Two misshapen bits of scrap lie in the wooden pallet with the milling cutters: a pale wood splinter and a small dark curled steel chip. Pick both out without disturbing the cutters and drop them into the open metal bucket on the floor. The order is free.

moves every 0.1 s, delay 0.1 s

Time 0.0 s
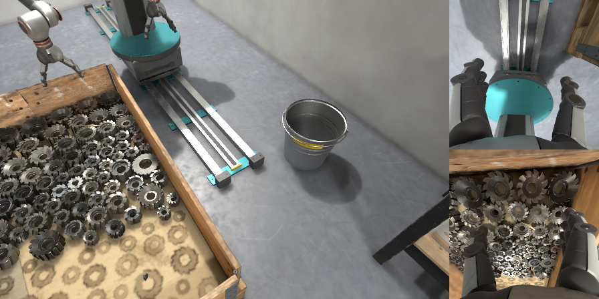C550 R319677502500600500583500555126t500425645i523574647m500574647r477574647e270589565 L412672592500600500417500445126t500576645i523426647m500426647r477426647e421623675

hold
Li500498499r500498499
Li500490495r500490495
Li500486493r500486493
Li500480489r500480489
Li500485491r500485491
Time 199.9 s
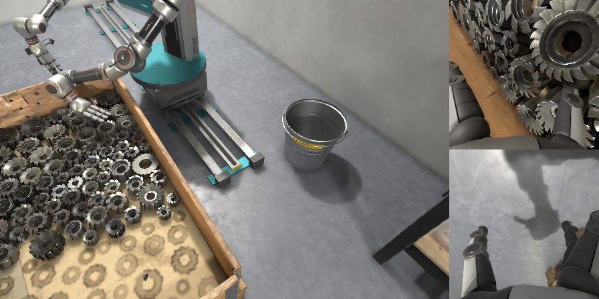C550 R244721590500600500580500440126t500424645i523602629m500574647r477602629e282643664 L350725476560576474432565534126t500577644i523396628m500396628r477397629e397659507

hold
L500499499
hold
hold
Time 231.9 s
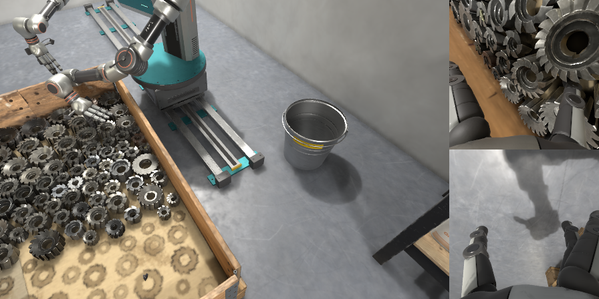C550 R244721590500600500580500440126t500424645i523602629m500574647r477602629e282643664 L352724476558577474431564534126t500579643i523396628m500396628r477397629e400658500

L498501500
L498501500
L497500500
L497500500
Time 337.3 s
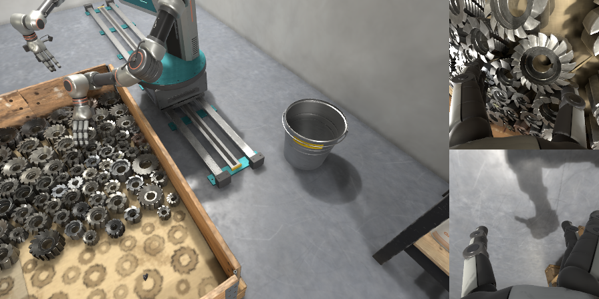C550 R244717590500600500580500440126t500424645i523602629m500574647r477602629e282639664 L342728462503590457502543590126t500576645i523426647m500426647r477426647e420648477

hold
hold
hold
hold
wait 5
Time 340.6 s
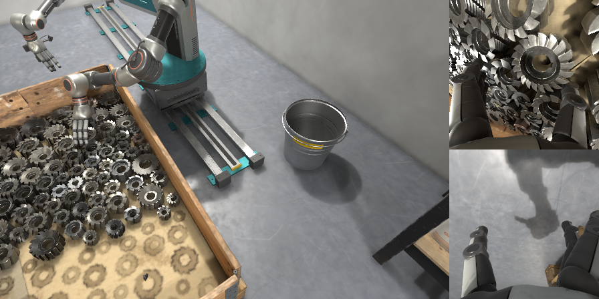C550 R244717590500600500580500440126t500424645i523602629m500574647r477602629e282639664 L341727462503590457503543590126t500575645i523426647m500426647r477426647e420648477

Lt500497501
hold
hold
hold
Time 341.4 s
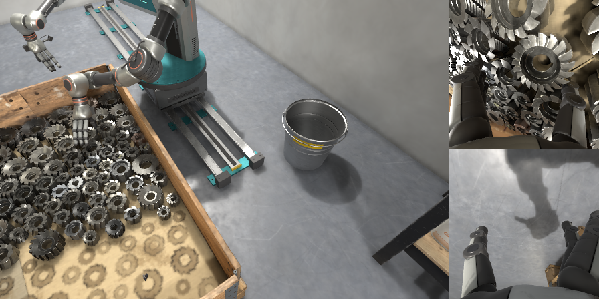C550 R244717590500600500580500440126t500424645i523602629m500574647r477602629e282639664 L341727462503590457503543590126t500576645i523426647m500426647r477426647e420648477

hold
hold
L500499500
hold
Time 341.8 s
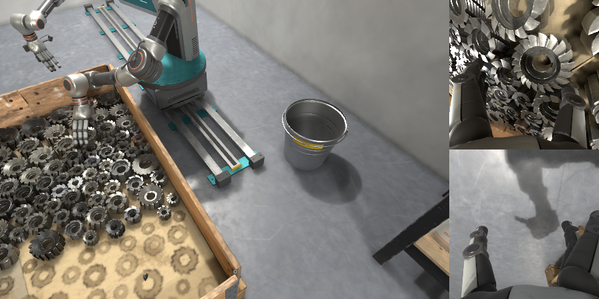C550 R244717590500600500580500440126t500424645i523602629m500574647r477602629e282639664 L341727462503590457503543590126t500575645i523426647m500426647r477426647e420648477

L500499500
L500499500e499496498
L500499499
hold
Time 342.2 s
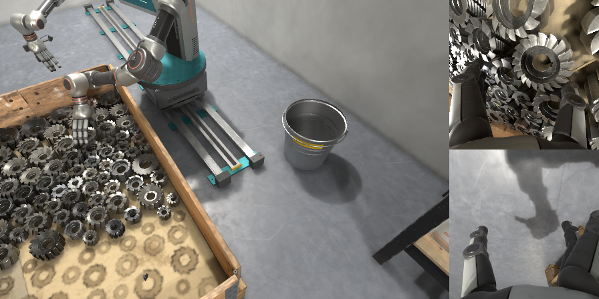C550 R244717590500600500580500440126t500424645i523602629m500574647r477602629e282638664 L341727462503590457502543590126t500575645i523426647m500426647r477426647e420648477

Lt500498502
hold
hold
Lt500496501
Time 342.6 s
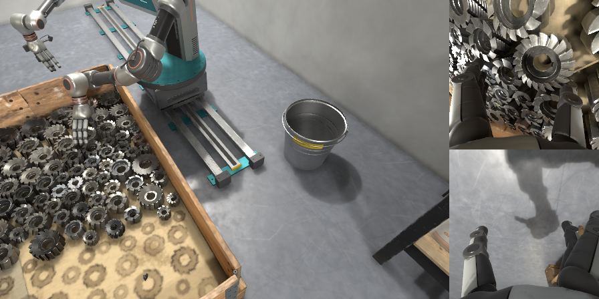C550 R244717590500600500580500440126t500424645i523602629m500574647r477602629e282638664 L342726462503590457502543590126t500577645i523426647m500426647r477426647e420647476

hold
Lt500496501
hold
hold
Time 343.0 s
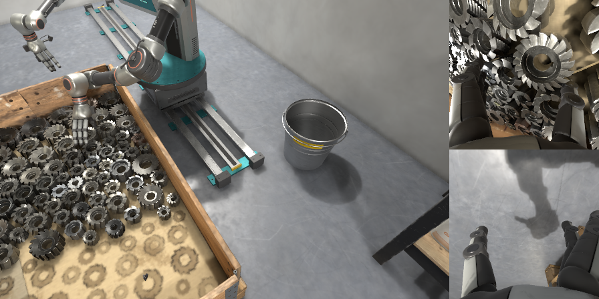C550 R244717590500600500580500440126t500424645i523602629m500574647r477602629e282638664 L342726462503590457502543590126t500576645i523426647m500426647r477426647e420647476

hold
hold
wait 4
L500499501497500501500t500496501
L500498503494500501500
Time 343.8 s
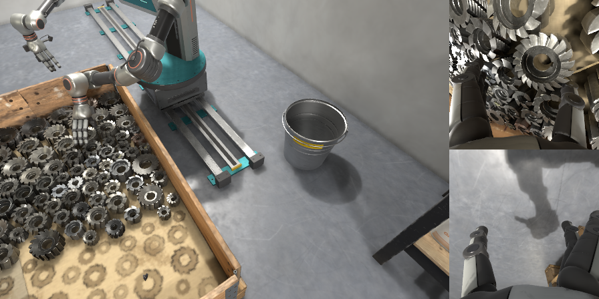C550 R244717590500600500580500440126t500424645i523602629m500574647r477602629e282638664 L342726462503590456502544590126t500576645i523426647m500426647r477426647e420647476

L501498503494500501500
L501499503494499501500t500497501
L501499503493499501500
L500499503494500501500t500501500
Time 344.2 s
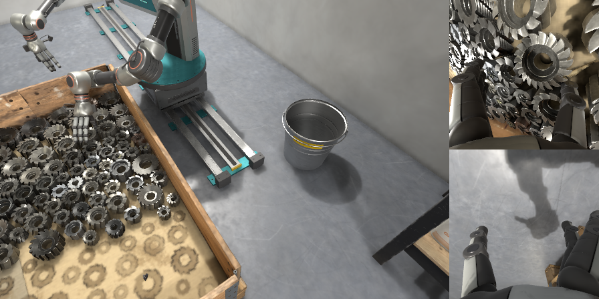C550 R244717590500600500580500440126t500424645i523602629m500574647r477602629e282638664 L342725463502586448501551586126t500573645i523426647m500426647r477426647e420648477

L500499502
hold
L500500500499500500500t500501500
hold
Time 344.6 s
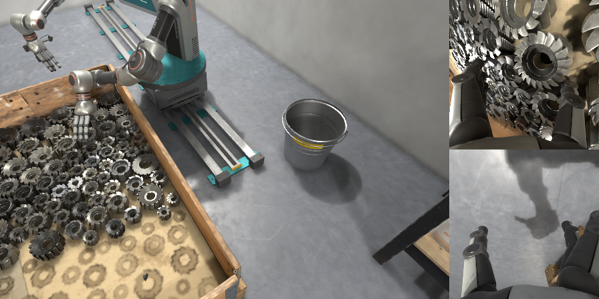C550 R244717590500600500580500440126t500424645i523602629m500574647r477602629e282638664 L342725463501583445501555583126t500575645i523426647m500426647r477426647e420649478

hold
L500501499503500500500
L499502498505500499500
L499503497506500499500
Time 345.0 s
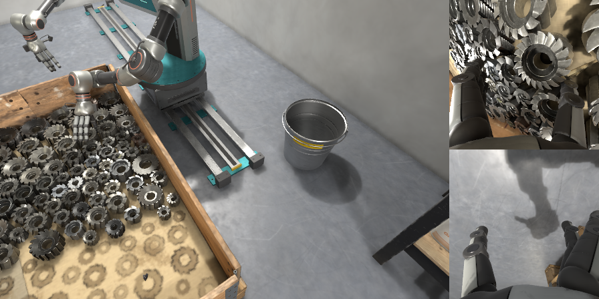C550 R244717590500600500580500440126t500424645i523602629m500574647r477602629e282638664 L342725463501585447501553585126t500575645i523426647m500426647r477426647e420649478

L500503497506500499500
L500503497506500499500
L499503497506500499500
hold
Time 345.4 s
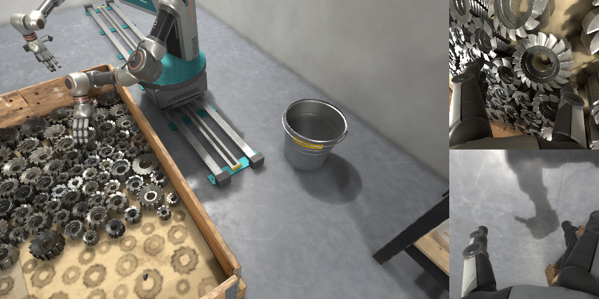C550 R244717590500600500580500440126t500424645i523602629m500574647r477602629e282638664 L342727462503590456502544590126t500575645i523426647m500426647r477426647e420648477

hold
hold
hold
L500500499
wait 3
Rt500497498i500492507m500498500r500492507
Rt500502500i500485511m500491502r500485511
hold
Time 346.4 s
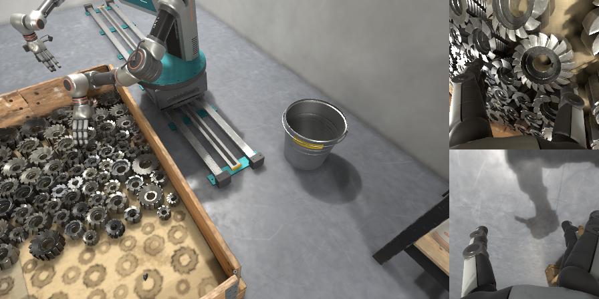C550 R244717590500600500580500440126t500424645i523601630m500573647r477601630e282638664 L341727462503590456502544590126t500576645i523426647m500426647r477426647e420648477

Rt500505501i500485510m500491502r500485510 Lt500500499
Rt500505501i500484509m500492501r500484509
Rt500505501i500484508m500493501r500484508
Rt500506501i500483507m500493500r500483507 Lt500501500
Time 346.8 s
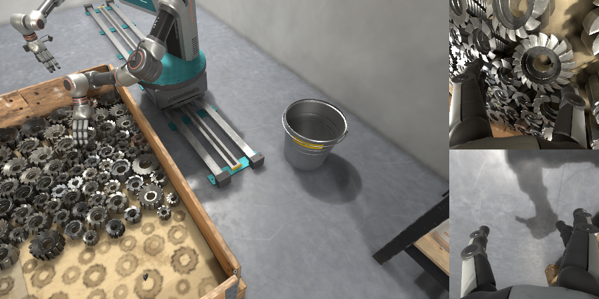C550 R244717590500600500580500440114t500429646i523580645m500561649r477580645e282638664 L341727462503590456502544590126t500575645i523426647m500426647r477426647e420648477

Rt500506501i500483506m500494500r500483506
Rt500505501i500483505m500494500r500483505
Rt500505501i500482504m500494500r500482504
Rt500505500i500482503m500494499r500482503
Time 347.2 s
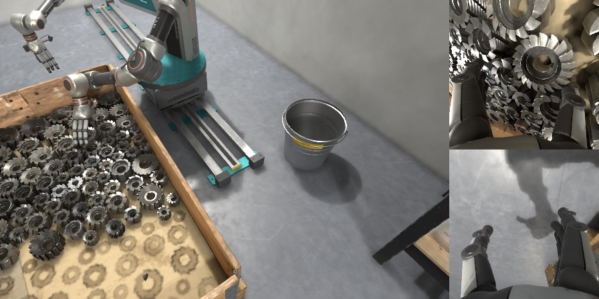C550 R244717590500600500580500440101t500435647i523560652m500554649r477560652e282638664 L341727462503590456502544590126t500577645i523426647m500426647r477426647e420648477

Rt500506500i500482502m500495499r500482502 Lt500499500
Rt500501498i500505497m500495499r500505497
Rt500507500i500501499m500495499r500501499
Rt500509500i500482500m500495499r500482500
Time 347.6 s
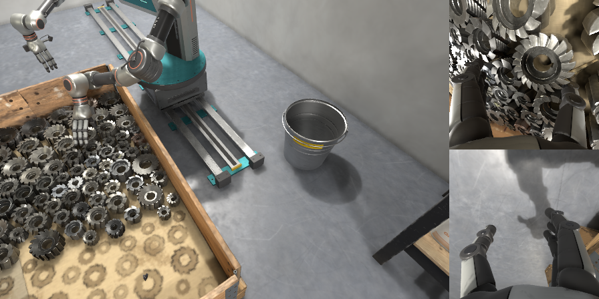C550 R244717590500600500580500440090t500439646i523548653m500547648r477548653e282638664 L341727462503590456502544590126t500576645i523426647m500426647r477426647e420648477

Rt500512500i500482500m500496499r500482500
Rt500511499i500482500m500498499r500482500
Rt500509498i500483498r500483498
Ri500483497r500483497
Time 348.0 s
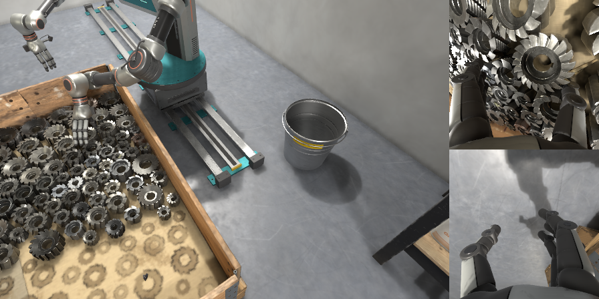C550 R244717590500600500580500440074t500451646i523530653m500543647r477530653e282638664 L341727462503590456502544590126t500576645i523426647m500426647r477426647e420648477

Ri500483496r500483496
Ri500483495r500483495
Rt500501500i500484494r500484494
Ri500484494r500484494
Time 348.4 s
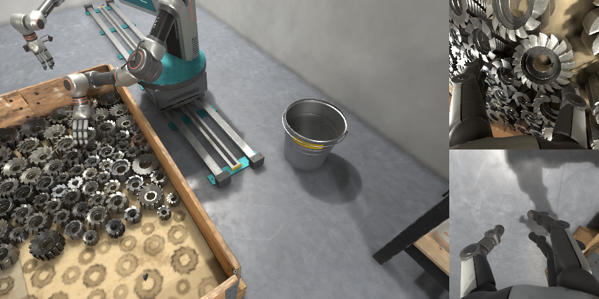C550 R244717590500600500580500440069t500455645i523509649m500543647r477509649e282638664 L341727462503590456502544590126t500576645i523426647m500426647r477426647e420648477

Ri500485493r500485493
Ri500485492r500485492
Ri500501498r500501498
Ri500497496r500497496
